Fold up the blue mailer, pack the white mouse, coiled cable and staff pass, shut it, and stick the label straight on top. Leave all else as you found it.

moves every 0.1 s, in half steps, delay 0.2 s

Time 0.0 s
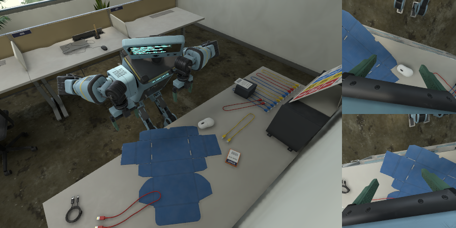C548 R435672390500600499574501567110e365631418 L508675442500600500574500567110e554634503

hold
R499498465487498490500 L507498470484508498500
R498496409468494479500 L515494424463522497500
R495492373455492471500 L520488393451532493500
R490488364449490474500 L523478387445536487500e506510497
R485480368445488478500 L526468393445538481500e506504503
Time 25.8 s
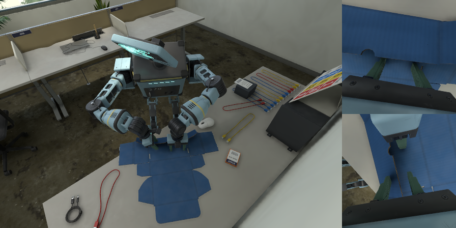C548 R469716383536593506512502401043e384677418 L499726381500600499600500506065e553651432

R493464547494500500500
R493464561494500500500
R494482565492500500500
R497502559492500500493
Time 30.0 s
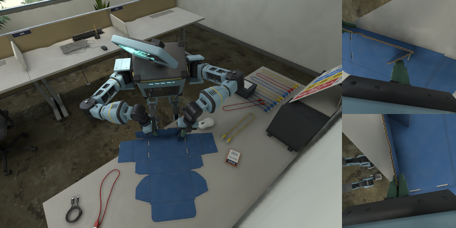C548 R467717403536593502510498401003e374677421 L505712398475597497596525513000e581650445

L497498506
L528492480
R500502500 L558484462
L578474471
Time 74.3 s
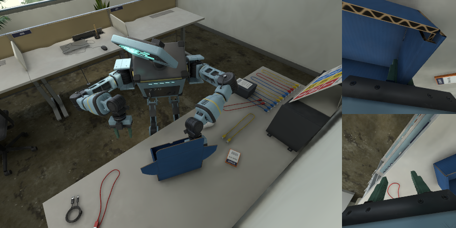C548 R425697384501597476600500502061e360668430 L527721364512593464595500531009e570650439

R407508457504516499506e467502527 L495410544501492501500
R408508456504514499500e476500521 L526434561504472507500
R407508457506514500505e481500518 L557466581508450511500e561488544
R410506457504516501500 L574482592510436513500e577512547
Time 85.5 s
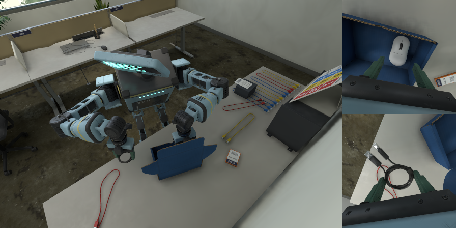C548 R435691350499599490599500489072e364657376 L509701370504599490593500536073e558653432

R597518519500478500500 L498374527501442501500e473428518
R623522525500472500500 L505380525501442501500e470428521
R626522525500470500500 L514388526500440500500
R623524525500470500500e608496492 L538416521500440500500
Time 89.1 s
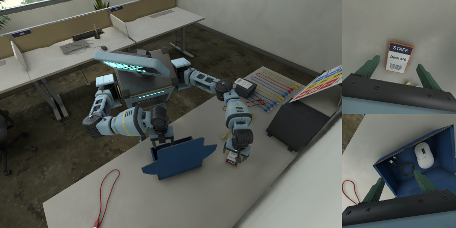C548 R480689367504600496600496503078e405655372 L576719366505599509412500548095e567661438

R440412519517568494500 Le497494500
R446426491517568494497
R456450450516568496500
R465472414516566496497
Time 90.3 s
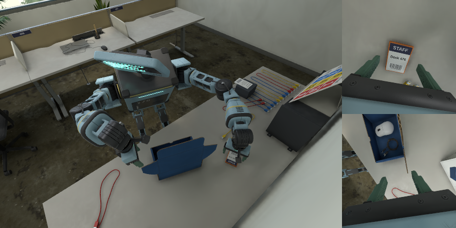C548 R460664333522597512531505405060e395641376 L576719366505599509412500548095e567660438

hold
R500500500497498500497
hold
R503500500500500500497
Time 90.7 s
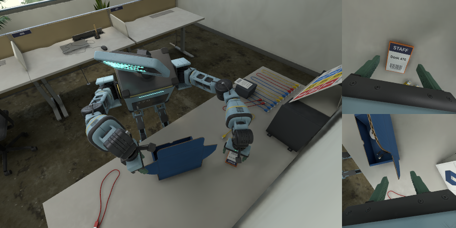C548 R465667328522597512531505405057e407642377 L576719366505599510412500548095e567660438

hold
R500500500500500500497
hold
R500500500500500500497
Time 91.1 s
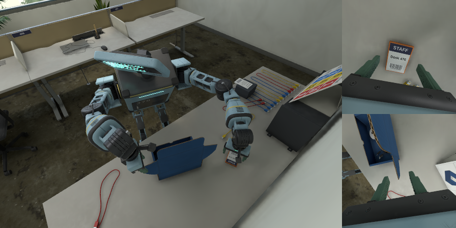C548 R465667328522597512531504405051e407642377 L576719366505599510412500548095e567660438

hold
R500500500500500500497 L503506500500500500497
L506524503
L508536503500500500497
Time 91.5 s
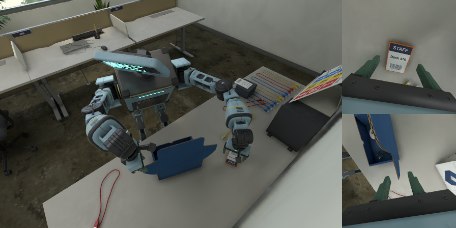C548 R465667328522597512531504405042e407642377 L576719366505599509412500548094e567660438

L506534503
L501522501500498500497
L500510500
L500504500500500500497
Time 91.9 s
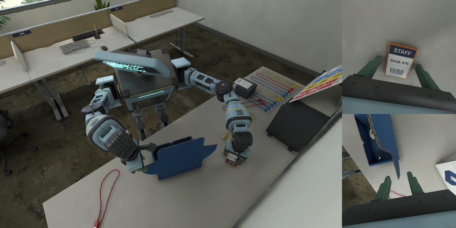C548 R465667328522597512531504405042e407642377 L578726367505599510412500548085e568663438

L500502500
L501502501500500500497
hold
L501502501499500499497
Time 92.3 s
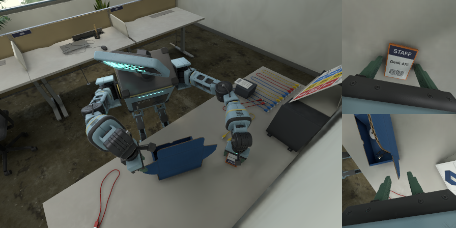C548 R465667328522597512531504405042e407642377 L577726367504599510412499547080e568664438

hold
L501502499500500500497
hold
L501502499501500499497
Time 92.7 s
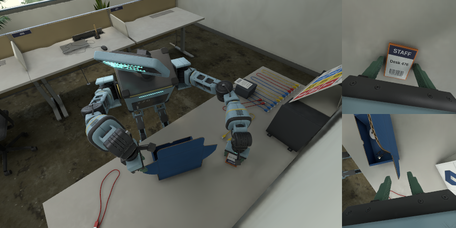C548 R464667328522597512531504405042e407642377 L577726367504599509412500547074e568664438

hold
L501502499499500499497
hold
L503502500500500500497
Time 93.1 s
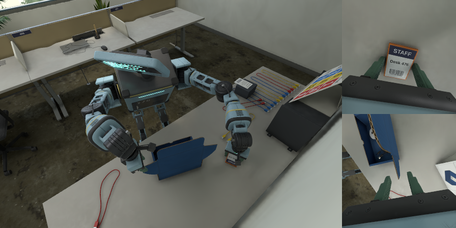C548 R464667328522597512531504405042e407642377 L577726367505599510412499547068e568664438

hold
L500502500499500499497
hold
L500502500500500500497
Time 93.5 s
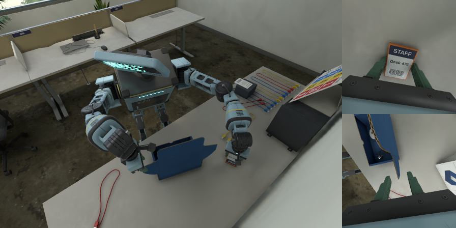C548 R464667328522597512531504405042e407642377 L578726367504599510412499547065e568664438

hold
L500502500500500500497
hold
hold
L500480500
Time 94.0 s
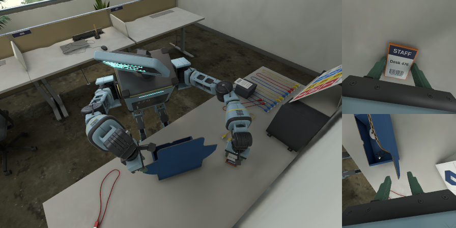C548 R465667328522597512531504405042e407642377 L578726367504599509412500547063e568664438

L500456500
L500430497
L497414500
L491402506500506500500
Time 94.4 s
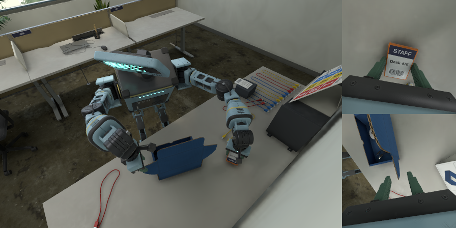C548 R465667328522597512531504405042e407642377 L578720367505599509412500547063e568662438

L483402514501514499500
L462406529500530500500
L442414543500544500500
L433418552500552500500
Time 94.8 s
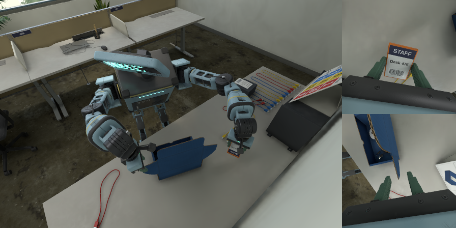C548 R465667328522597512531504405042e407642377 L575700369506599509416500554063e567653440

L429420553500556500500e512450544
L423426550501556501500
L415436542501556501500
L402458526501556501500
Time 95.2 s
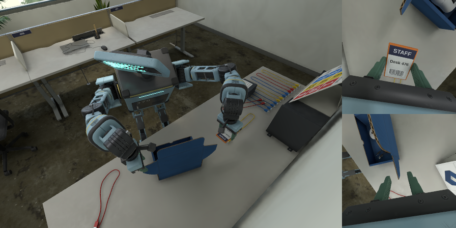C548 R465667328522597512531504405042e407642377 L561682380509599505443501582063e571642450

L391478509501556501500
L381492499503556500500
L377498495500556500500e458484463
L376500494500556500500e452484460
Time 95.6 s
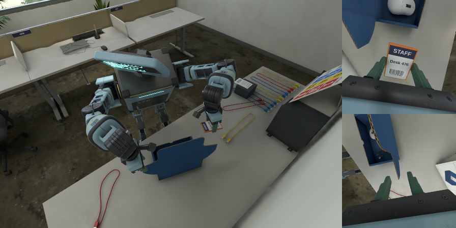C548 R465667328522597512531504405042e407642377 L539674385510599502481500598063e569636452

L376500494500554500500e447486457
L377500492501554501500e444494454
L377502492501556501500e438496454
L381504491500556500500e434498456
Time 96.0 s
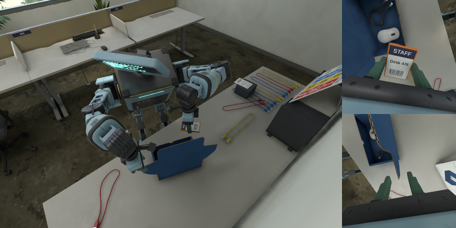C548 R465666328522597511531504405042e407642377 L516674384511599498517500599063e559633443

L390508488499554501500e435502457
L417526475499554501500e449518460
L449548460500556500500e466534463
L486574443500556500500e486550466
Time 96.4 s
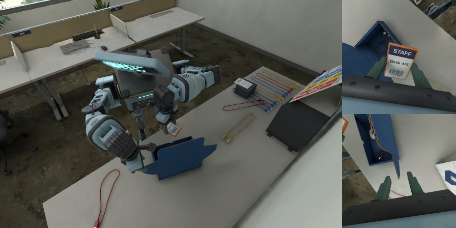C548 R465667328521597512531504405042e407642377 L491675382509599494555500583063e545633433

L510590434500554500500
L522598431500556500500
L523592435500552500500
L516556459500532500500
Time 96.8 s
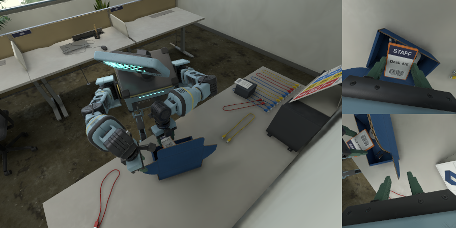C548 R465667328522597512531504405042e407642377 L485689371506599491584500554063e540643426

L507518484
L501500499497502500500
hold
hold
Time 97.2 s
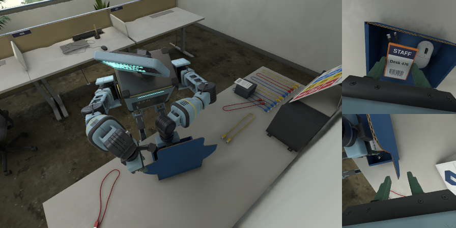C548 R465667328522597512531504405042e407642377 L488702362503600491595500532063e540652422

L506530483
L509562472500498500500
L507578479
L503574492
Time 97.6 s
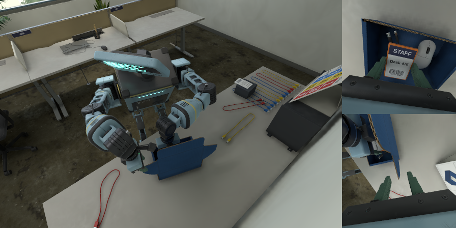C548 R465666328522597511531504405042e407642377 L489704361503599490595500531063e540653422

L500560500
L499540501500500500510
L500520500
hold
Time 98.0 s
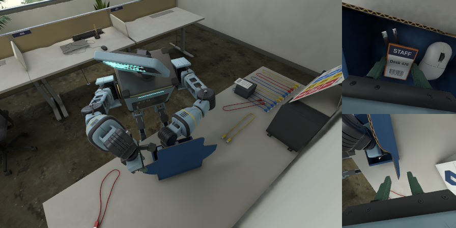C548 R465667328522597512531504405042e407642377 L489720358503599490595500532065e540662420

hold
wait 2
L499466501
L499430507e500456508
L496406521500498500500
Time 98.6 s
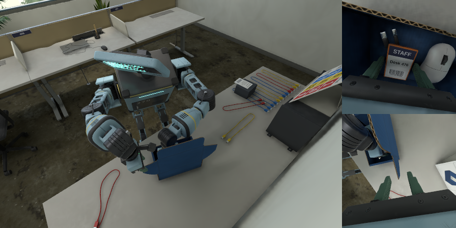C548 R465667328522597512531504405042e407642377 L489722358503599490595500532073e540663420

L498404535501494501500
L525410545504474507500
L556418551507452510500
L575422556510442513500
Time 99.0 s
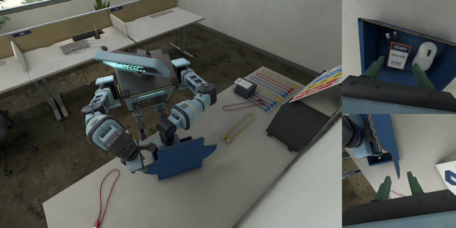C548 R464667328522597512531504405042e407642377 L489704362503599490594500534073e541653423

L577420556508438514500
L580422556508436514500e565464563
L580422556510434513500
L579422557511436514500
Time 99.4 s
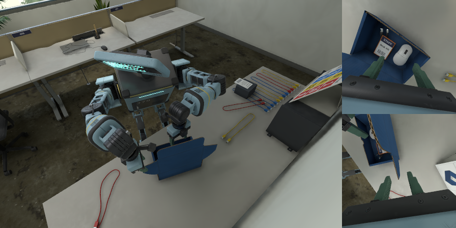C548 R465667328522597512531504405042e407642377 L501689372498600495578504563073e555645433

L577424550511438514497
L579434532510436513500
L578446505510436513497
L577468467510438513500e499490507
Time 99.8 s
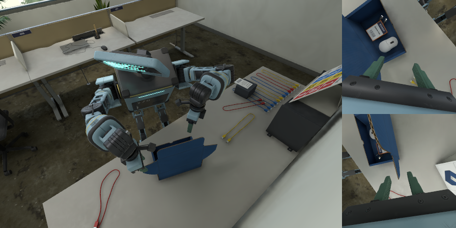C548 R465667328522597512531504405042e407642377 L518672384489599499539505592073e567639447

L573486431510440513497
L561502414507448510500
L546512410504460507497
L526518418503476503500
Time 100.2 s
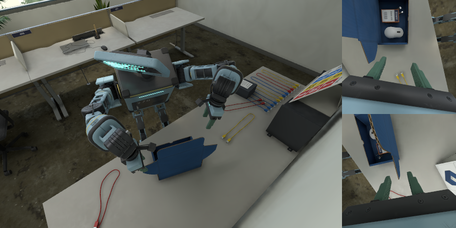C548 R465667328522597511531504405042e407642377 L536662379479598499487498599064e567637449

L510520428500492500497
L500522435
L497518458499502499497
hold
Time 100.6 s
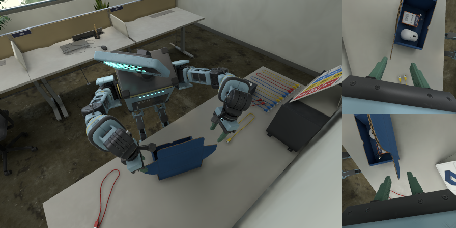C548 R465667328521597511531504405042e407642377 L543665362475597497467495594058e555640436

L500502497499500499497
hold
L499500499500500500497
hold
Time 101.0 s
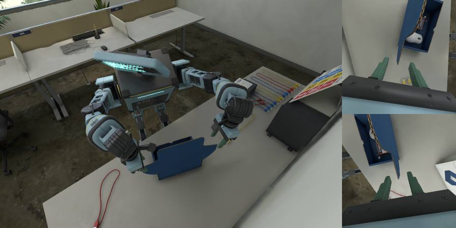C548 R465667328522597511531504405042e407642377 L543667357475597496468495595052e548641430

L499500499500500500497
hold
L500500500500500500497
hold
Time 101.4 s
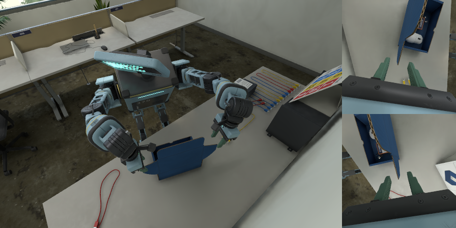C548 R465667328522597512531504405042e407642377 L542667356475597496468495595046e547641430

R501504501500500500493 L500504500500500500491
R506518506 L494520497
R508536509500498500491 L490536496
R510542507 L490542496
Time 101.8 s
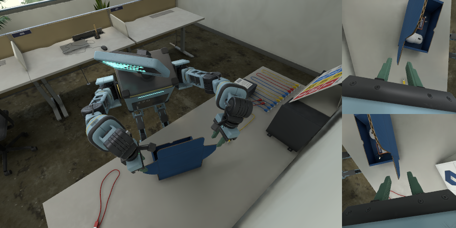C548 R465667328522597511531504405042e407643377 L542667356475597496468495595034e548641430

R508540506 L492538497500500500496
R508536506 L492536497
R507534504500500500467 L492532500500502500470
R504520501 L494520500
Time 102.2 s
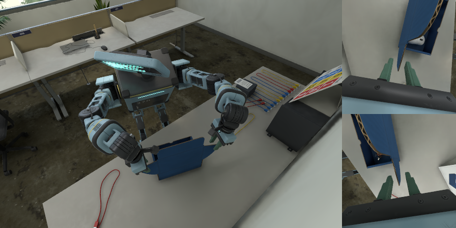C548 R467675330521597512532504405033e403646374 L540675356476597496468495595030e552645431

hold
hold
R499500501500502500500 L500500500500496500500
R499500507500514500500 L499500504500486500500
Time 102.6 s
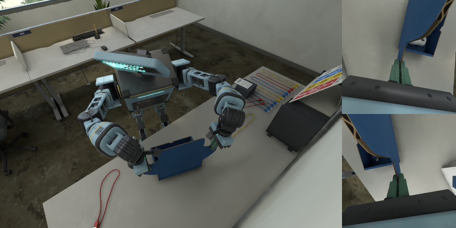C548 R468679330521597511532504405002e402649373 L539679356476597497468495595002e555647432

R497500511500530500500 L496500510499472499500
R497500520499552501500 L490500518499448499500e542482540
R498500530496570501500 L484498524497430497500e545472551
R501500535494582500500 L477498525497418497500e536470551
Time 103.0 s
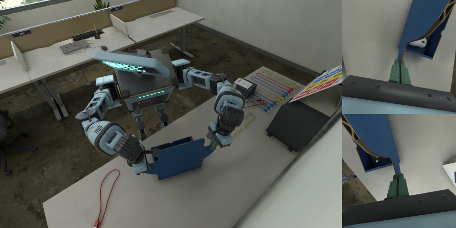C548 R467679332522597509522504402002e398648373 L539679357477597494458496591002e558646434

R507502535496586501500e467470513 L473498524497412497500e521468541
R513502533497590503500 L467498518499410499500e503466525
R518500530497590503500 L466498511500412500500e486462511
R521500524499588504500 L465498504500414500500e472464497
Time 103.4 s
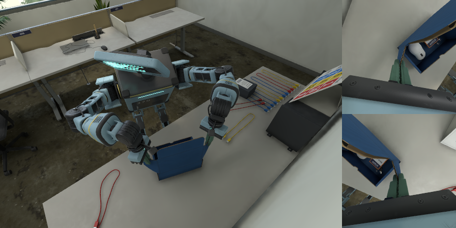C548 R468679339523597493466501406002e388644375 L535680362487597480416499553002e566640445

R524500521499584501500 L465498501500416500500e472480486
R522502520494576500500 L467500501496424499500e477490486
R518506521489562497500 L472502505489438497500e492504489
R507512527476540493500e497486508 L476510515477460494500e517516506
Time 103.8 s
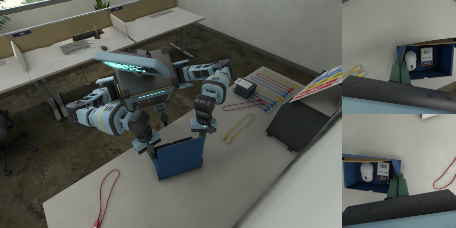C548 R472679344514597480416501446002e392637378 L528680364502597476400500492002e562634445

R497520531466520488500e472500500 L481516527465480490500e535518524
R490526532459506487500e465510496 L484522532459494487500e542524529
R488530531456500487500e470520490 L487526532458500486500e538524527
R489534528455498488500e479520490 L490528530458504483500e530518524
